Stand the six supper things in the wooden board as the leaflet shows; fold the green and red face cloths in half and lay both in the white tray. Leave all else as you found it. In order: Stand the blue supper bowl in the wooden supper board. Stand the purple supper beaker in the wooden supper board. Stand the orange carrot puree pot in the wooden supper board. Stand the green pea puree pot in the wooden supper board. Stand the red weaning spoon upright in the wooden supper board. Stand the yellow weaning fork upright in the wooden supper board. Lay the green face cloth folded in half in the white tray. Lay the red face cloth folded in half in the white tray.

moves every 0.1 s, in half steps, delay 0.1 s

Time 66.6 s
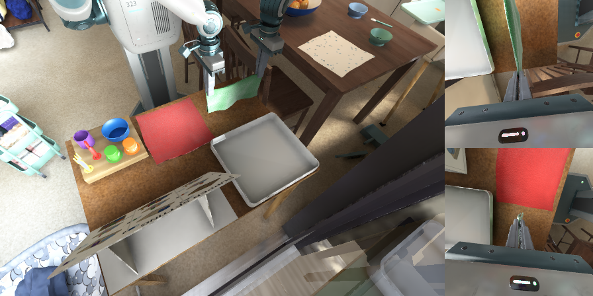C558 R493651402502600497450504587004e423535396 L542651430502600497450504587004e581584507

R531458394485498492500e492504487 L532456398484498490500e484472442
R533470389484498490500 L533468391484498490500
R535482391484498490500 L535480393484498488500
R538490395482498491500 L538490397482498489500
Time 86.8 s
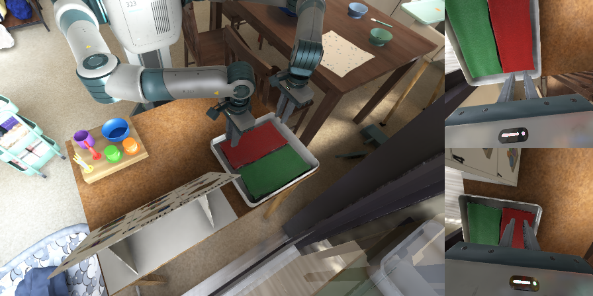C558 R514662357501600500449501586022e427600363 L560662384501600499449501586022e572592471

R442412591502500502540 L442414593502500502540
R444414590502500502519 L444414590502500502518
R448424579e472436501 L450424581
R458440566e479436506 L460438565
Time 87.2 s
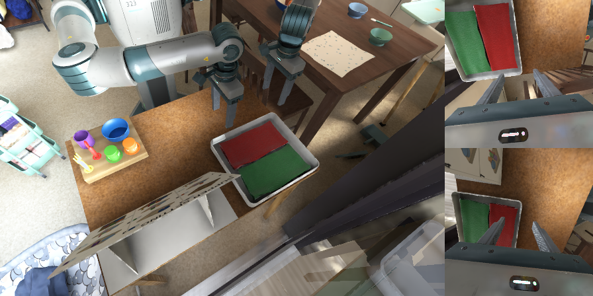C558 R504646374501600499449501586080e420591360 L550646401500600499449501586080e575584483

R471458545 L471458545
hold
R491490510 L491490510
hold
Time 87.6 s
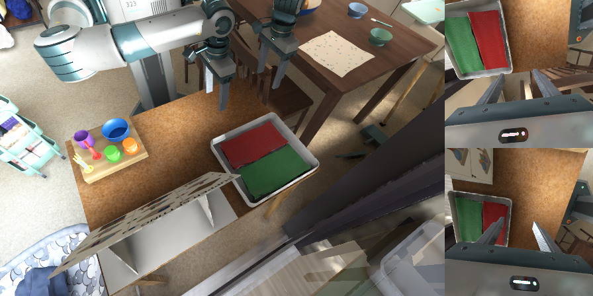C558 R498638383500600499449501586080e417582361 L545638410500600500449500586080e576581488

L496498503500500500500
hold
hold
hold
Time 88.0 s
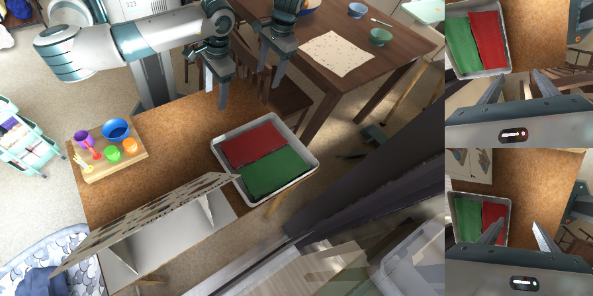C558 R498638383500600500449500586080e417582361 L544638410500600500449500586080e576581488

L498498500
L496496501
R496498501
hold
L496496501
hold
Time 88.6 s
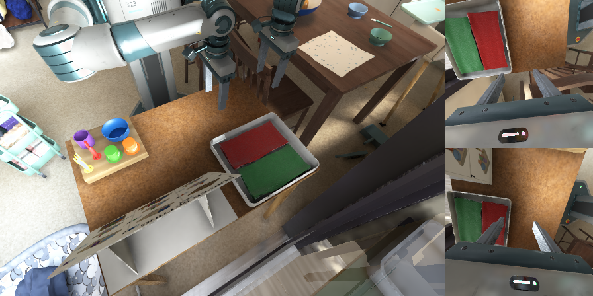C558 R498638383500600500449500586080e417582361 L544638410500600500449500586080e576581488

hold
hold
hold
hold
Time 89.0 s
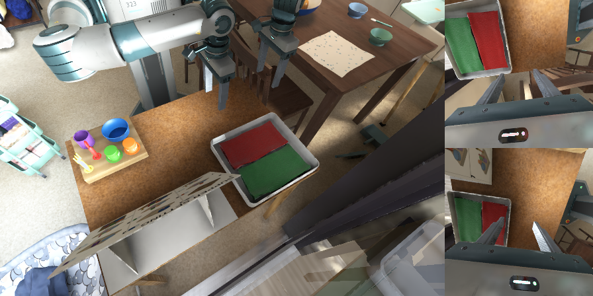C558 R498638383500600500449500586080e417582361 L544637410500600500449500586080e576581488

hold
hold
hold
hold
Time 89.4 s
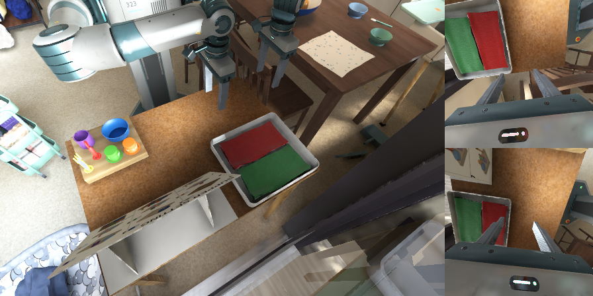C558 R498638383500600500449500586080e417582361 L544637410500600500449500586080e576581488

done
